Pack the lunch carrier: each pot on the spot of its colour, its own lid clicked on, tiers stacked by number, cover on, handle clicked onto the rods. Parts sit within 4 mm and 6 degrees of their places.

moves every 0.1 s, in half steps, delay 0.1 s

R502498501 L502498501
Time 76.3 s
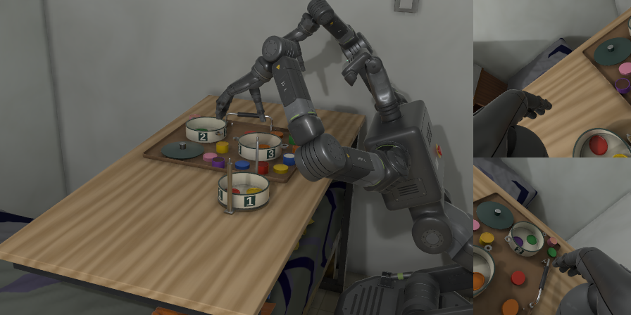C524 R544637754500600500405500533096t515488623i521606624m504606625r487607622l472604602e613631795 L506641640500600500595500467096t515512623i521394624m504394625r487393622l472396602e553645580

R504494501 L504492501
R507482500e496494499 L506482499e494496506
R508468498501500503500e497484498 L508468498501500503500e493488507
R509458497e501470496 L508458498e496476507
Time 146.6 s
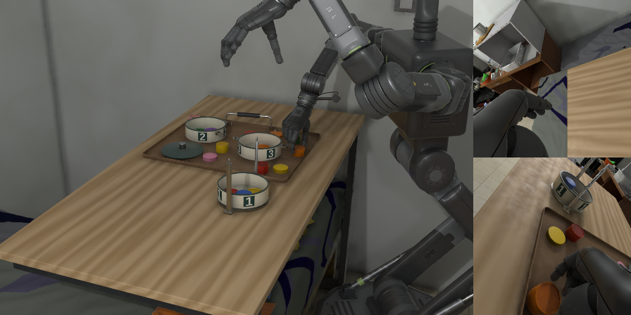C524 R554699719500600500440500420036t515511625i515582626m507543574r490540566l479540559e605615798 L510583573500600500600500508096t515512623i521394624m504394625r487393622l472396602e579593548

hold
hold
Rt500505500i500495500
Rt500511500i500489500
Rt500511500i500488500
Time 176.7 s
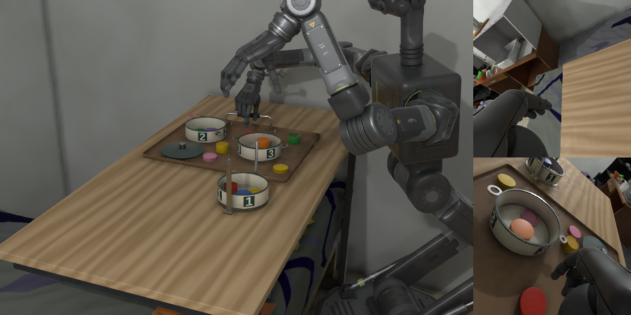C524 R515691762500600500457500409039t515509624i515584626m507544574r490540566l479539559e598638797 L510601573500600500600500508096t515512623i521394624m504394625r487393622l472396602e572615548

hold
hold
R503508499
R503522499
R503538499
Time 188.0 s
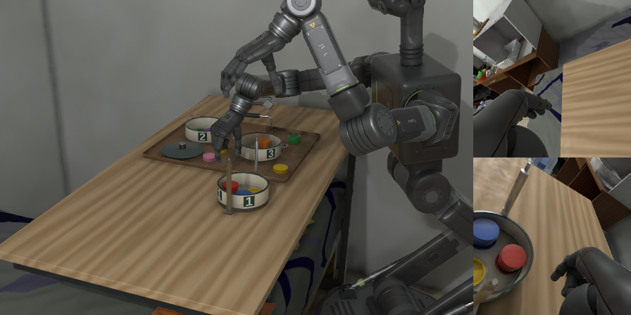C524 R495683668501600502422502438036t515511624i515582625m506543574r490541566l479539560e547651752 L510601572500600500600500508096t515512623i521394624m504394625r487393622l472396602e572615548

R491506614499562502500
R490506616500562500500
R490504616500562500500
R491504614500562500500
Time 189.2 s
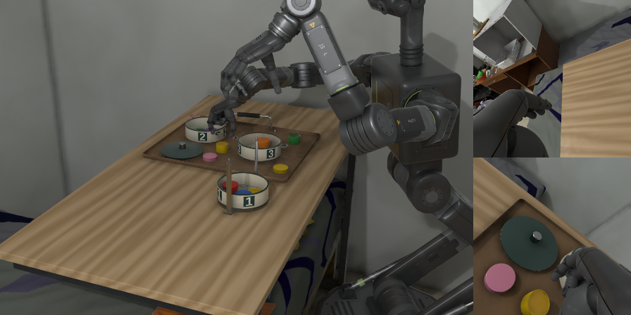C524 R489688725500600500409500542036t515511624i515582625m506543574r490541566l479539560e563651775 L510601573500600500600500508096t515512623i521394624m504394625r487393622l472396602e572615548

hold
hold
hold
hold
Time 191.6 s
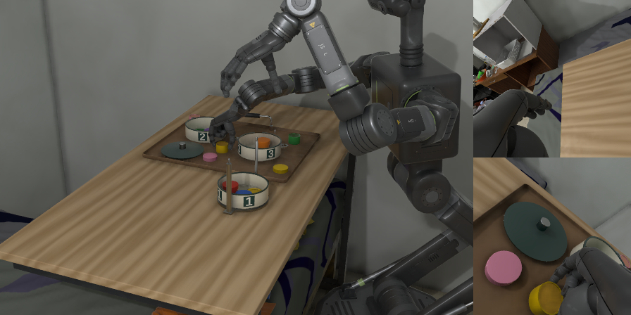C524 R489699726500600500409500542029t515515624i515576625m506543574r490541566l479539560e565655775 L510601573500600500600500508096t515512623i521394624m504394625r487393622l472396602e572615548

Rt501501499i501496499
Rt501506499i502491498m500500498r500500498l500501498
Rt501511497i502485496m500500497r500500497l501500497
R503496499t501513498m500500497r500500497l501500497
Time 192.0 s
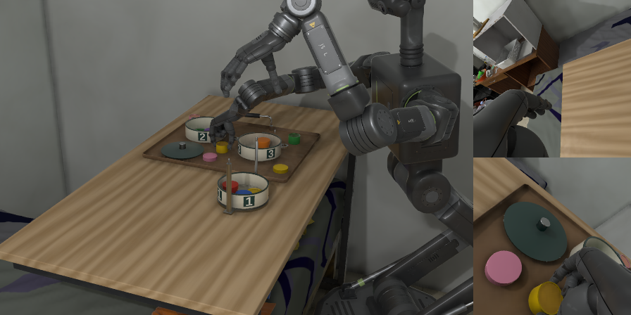C524 R489699726500600500409500542024t515518624i515571625m506543574r490541565l479539559e565655775 L510601573500600500600500508096t515512623i521394624m504394625r487393622l472396602e572615548

R503482495t501516497i502486497m500500497r500500497l501501497
R506462487m500500497r500500497l501500497e488484497
R509438468500504500500m500500497r500500497l500500498e476478486
R517424449500510500500m500500497r500500497l500500498
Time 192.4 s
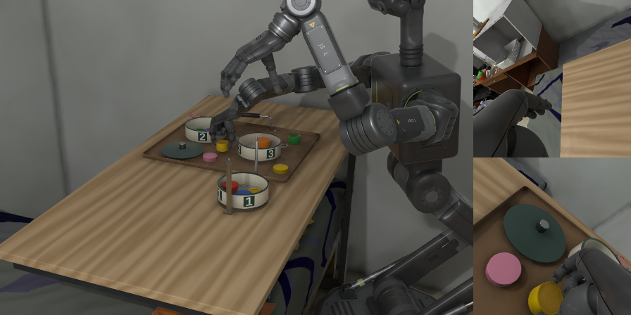C524 R489696725500600500409500542023t515519624i516570625m507543570r490541561l479539555e564654775 L510601573500600500600500508096t515512623i521394624m504394625r487393622l472396602e572615548

R523414433500514500500
R526414426500518500500t501514498m500500497r500501497l500501498
R525414423500518500500e441464437
R526416421500518500500e440440436
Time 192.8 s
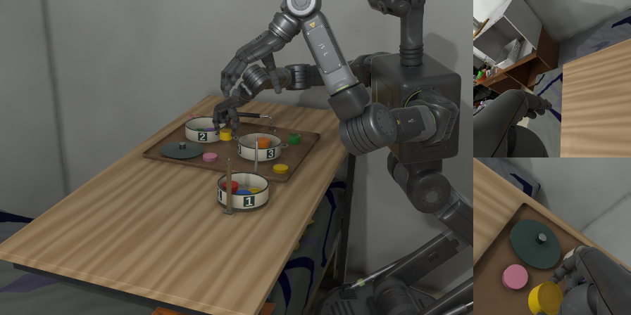C524 R493681713500600500413500550023t515519624i516570625m507543566r490541558l479540553e556650767 L510601573500600500600500508096t515512623i521394624m504394625r487393622l472396602e572615548

R527418420500518500500t502515497m500501498r499501499l500501499e444416436
R528424415501518498500e451390433
R530426412501518498500e461370428
R531432410500518500500e471372421
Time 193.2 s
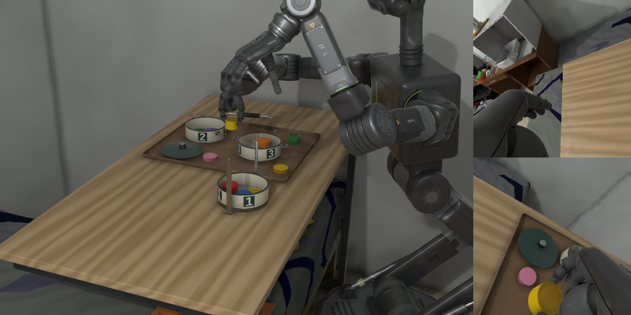C524 R498665697500600500420500560023t515519624i516570625m507544564r490542556l478541551e545635754 L510601573500600500600500508096t515512623i521394624m504394625r487393622l472396602e572615548

R532442406500520500500e481388410
R532452401498522499500e488404398
R536462396498522499500e495416389
R536476396500522500500e502436386 Le495502504
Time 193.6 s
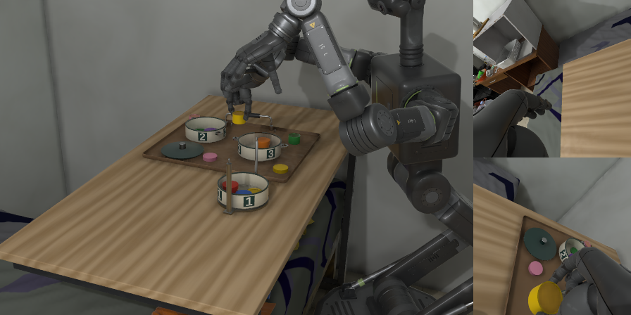C524 R504653678500600501430500571023t515519624i516571625m507544563r490542556l478541551e540611736 L510601572500600500600500508096t515512623i521394624m504394625r487393622l472396602e572615548

R536492396500524500500e507456382
R536506396497524501500e512468378
R533536407498520499500
R527560424500516500500
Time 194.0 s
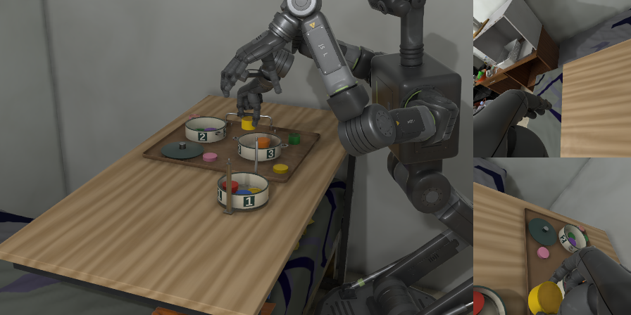C524 R511652656500600500442500582023t515519624i516571625m507544563r490542556l478541551e541601712 L510601572500600500600500508096t515512623i521394624m504394625r487393622l472396602e572615548

R517586453
R508602481
R504606498e485570490
R503600502e486576496
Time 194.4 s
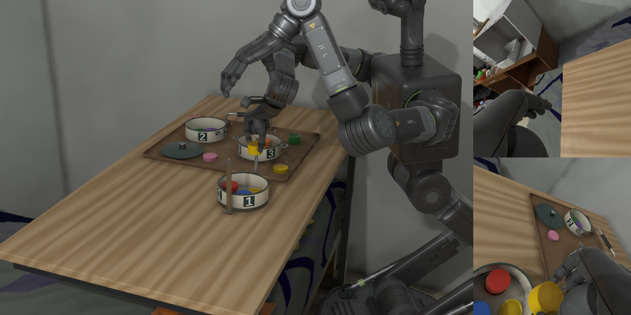C524 R515665645500600501449499586023t515519624i516571625m507544563r490542556l478541551e541610699 L510601572500600500600500508096t515512623i521394624m504394625r487393622l472396602e572615549

R503580502e491564496
R502554501e494552501
R502526501
hold
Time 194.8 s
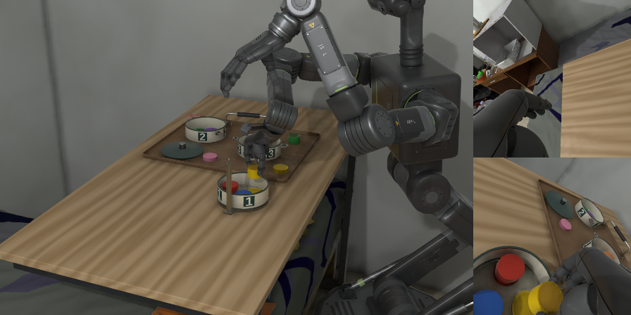C524 R515685645500600501448500586023t515519624i516571625m507544563r490542556l478541551e538623699 L510601572500600500600500508096t515512623i521394624m504394625r487393622l472396602e572615549

R501496503
hold
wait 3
R501496506
hold
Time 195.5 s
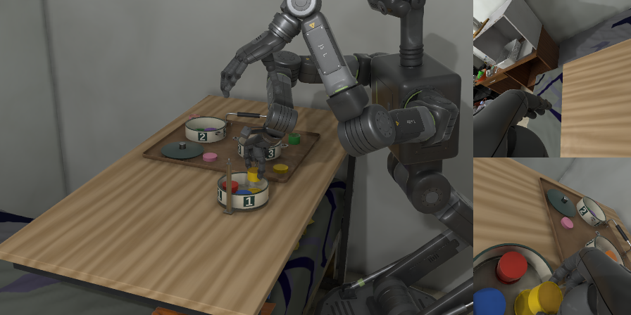C524 R515686645500600500448500586023t515519624i516571625m507544563r490542556l478541551e538624699 L510601572500600500600500508096t515512623i521394624m504394625r487393622l472396602e572615549

hold
hold
R503508502t503514497m500501499r500501499l500501500
R503520502497500501500
R503534502e499534502
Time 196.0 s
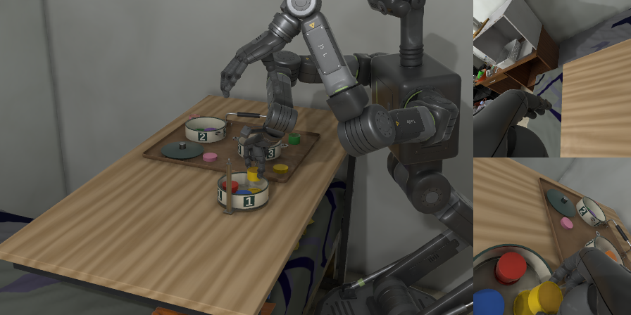C524 R515686645500600500448500586023t516519624i516571625m507545563r490542556l478541551e538624699 L510601572500600500600500508096t515512623i521394624m504394625r487393622l472396602e572615549

R502540501e500548500
R502538501e501542496
R502530501
R502522501
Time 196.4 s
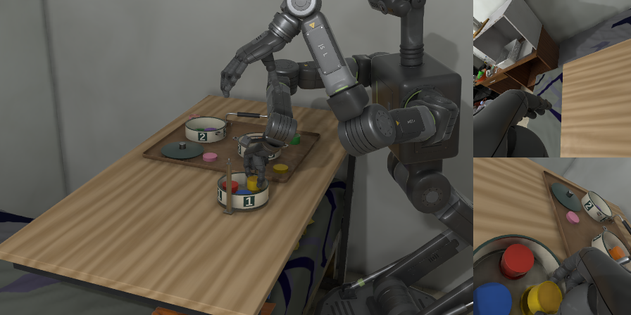C524 R515694645500600499448501586024t517519624i516570625m507545562r490543556l478542551e538632700 L510601572500600500600500508096t515512623i521394624m504394625r487393622l472396602e572615549

R503516502t500514498i501485497
R503508502
hold
hold
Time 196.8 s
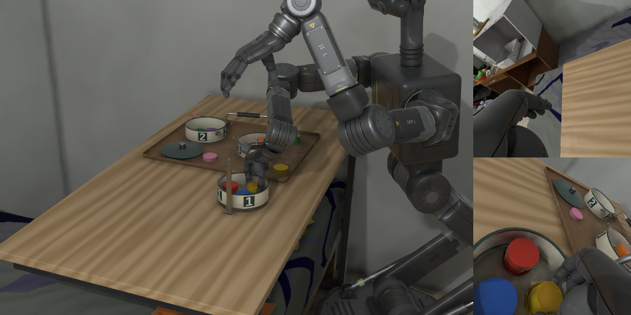C524 R515698645500600499448501586024t517519624i515570626m507545562r490543556l478542551e538634700 L510601572500600500600500508096t515512623i521394624m504394625r487393622l472396602e572615549

Rt500511498i501489498
R501498503t500504499i500496499
Rt500499500i500501500
Rt500499500
R502496501t500499500i500502500
R502494501t500498500i500502500
R502478501t500495500i500507500m500499502r500499501l500499501
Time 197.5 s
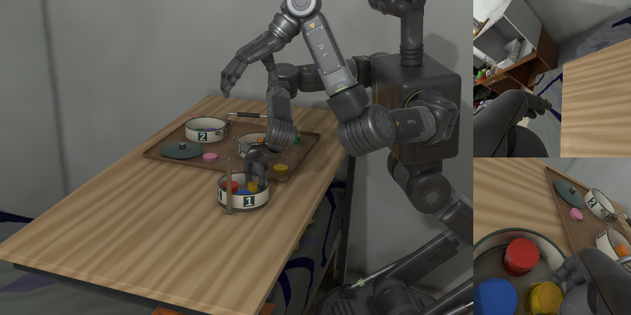C524 R515698645500600499448501586027t516516624i515572626m507545562r490543556l478542551e538634700 L510601572500600500600500508096t515512623i521394624m504394625r487393622l472396602e572615549

R503458502t499491500i500512500m500499505r500499502l500500503
R502428504t499494500m500499506r500498506l500499504
R502404504m500500506r500499504l501498506e499446504
R502388501t499500500m500500506l501498504e504422501
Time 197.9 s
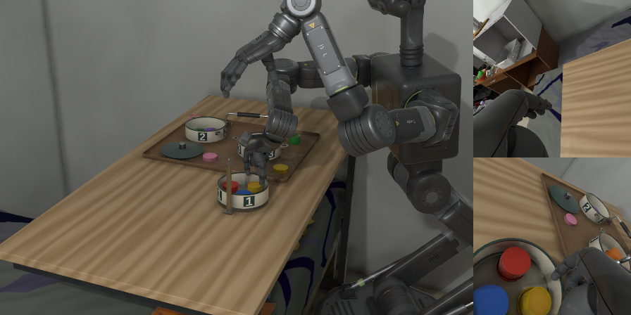C524 R515690645500600499448501586039t516509624i515583626m507544567r490541559l478542554e538630700 L510601572500600500600500508096t515512623i521394624m504394625r487393622l472396602e572615549

R503382502m500500505r500500502l500500502e511404495
R506380506l500500502e518394502
R509388518501502498500r500500502e520402506
R524428547503512495500r500500502e517424528 Le505496496
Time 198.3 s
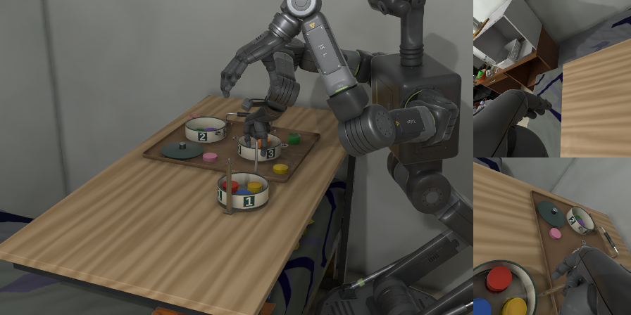C524 R516665646500600499448501586040t515509624i515584626m507544574r490541563l478540559e540612701 L510601572500600500600500508096t515512623i521394624m504394625r487393622l472396602e572615549

R537474575504524491500r500500502l501499501e510446545
R544518592506530487500r500500502e508460553
R546544593506530487500r500500502e512460551
R548558594504528486500e515460546
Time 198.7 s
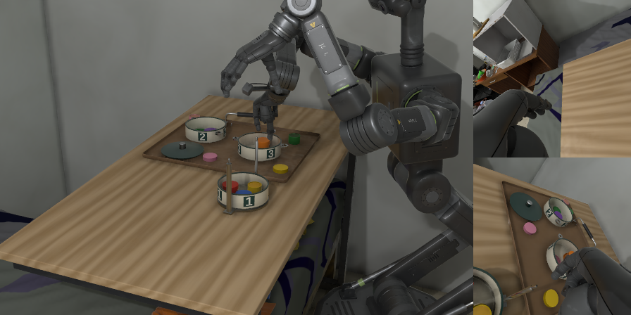C524 R522660658505600501460501592040t515509624i515584626m507544574r490540565l479539560e542599710 L510601572500600500600500508096t515512623i521394624m504394625r487393622l472396602e572614548

R546560593504528486500e516462544
R547560592503530485500e506488545
R545564588503530485500
R537576575503524488500
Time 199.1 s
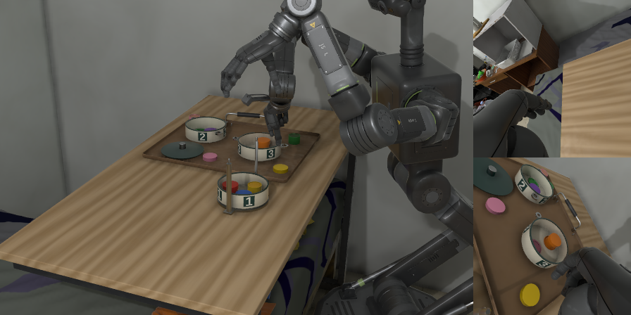C524 R532673678516599502482501598040t515509624i515585626m507544574r490540566l479539560e545593719 L510601572500600500600500508096t515512623i521394624m504394625r487393622l472396602e572615548

R527580557503516492500
R518572534
R511552517
R506528506
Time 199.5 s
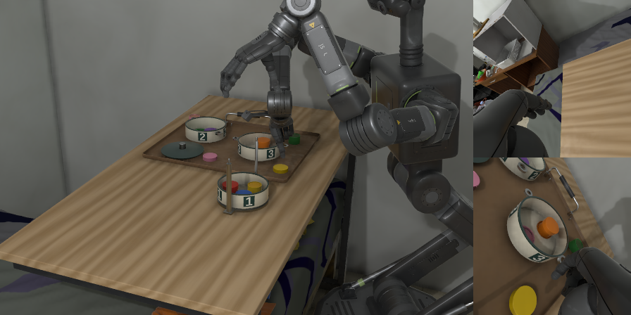C524 R537688688521598502492500600040t515509624i515585626m507544574r490540566l479539560e542600727 L510601573500600500600500508096t515512623i521394624m504394625r487393622l472396602e572615548

hold
hold
hold
R499510502
R500522500
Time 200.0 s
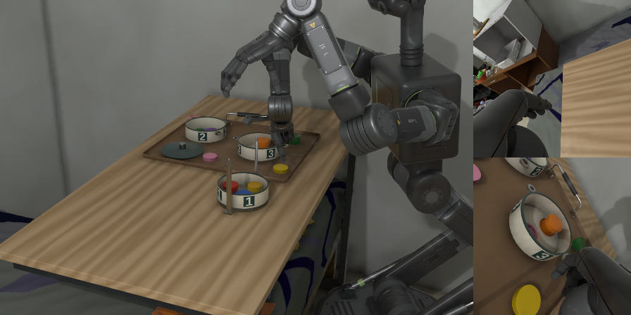C524 R537691688521598502491500600040t515509624i515585626m507544574r490540566l479539560e541603727 L510601572500600500600500508096t515512623i521394624m504394625r487393622l472396602e572615548

R500538500
R502544501
R502542504
R502532501
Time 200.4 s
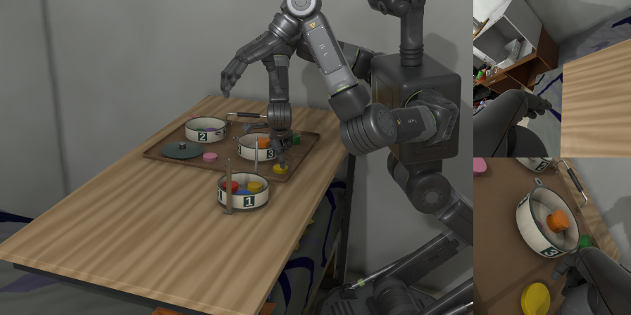C524 R537698688521598502491500600040t515509624i515585626m507544574r490540566l479539560e539607725 L510601572500600500600500508096t515512623i521394624m504394625r487393622l472396602e572615548

R502516501e495520504
Re498510503
hold
Rt501504500i501497500
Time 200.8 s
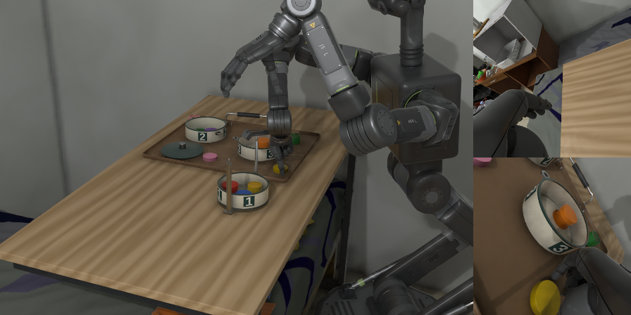C524 R537702688521598502491500600040t515509624i515585626m507544574r490540566l479539560e538611725 L510601572500600500600500508096t515512623i521394624m504394625r487393622l472396602e572615548

Rt500501500i501500500
Rt500504500i500495500
Rt500509500i500490500
Rt500511500i500488500
Rt500510500i500488500
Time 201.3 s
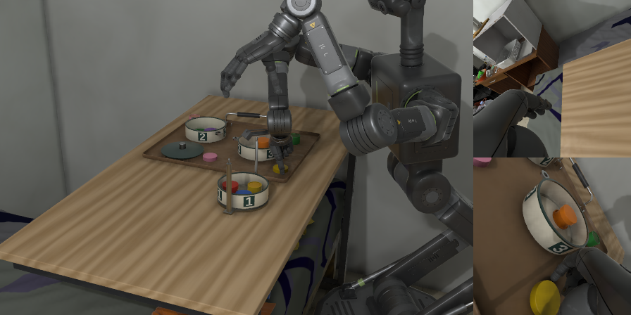C524 R537702688521598502491500600033t515514625i515580626m507544574r490540566l479539560e538611725 L510601572500600500600500508096t515512623i521394624m504394625r487393622l472396602e572615548

Rt500501499i500496499
Rt501507498i502490498m500500498r500500498l500501498
Rt501515497i502485496m500500497r500500497l501500497
Rt502518497i502484497m500500497r500500497l501500497
